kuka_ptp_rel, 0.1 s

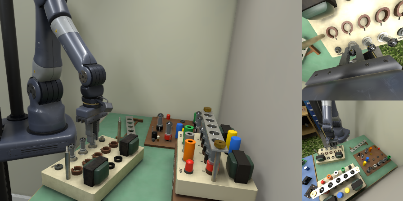R joints 63 16 118 0 47 -11, 194 -261 886, 0 0 -100, -79 -62 0, 19. Torso joints 448. Base. Camera 33 -991 1255, 44 85 -29, 89 -44 7

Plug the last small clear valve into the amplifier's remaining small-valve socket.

PTP_REL {A1 0.03, A2 0.00, A3 0.03, A4 0.05, A5 -0.05, A6 -0.06}
GRIP(34.4)
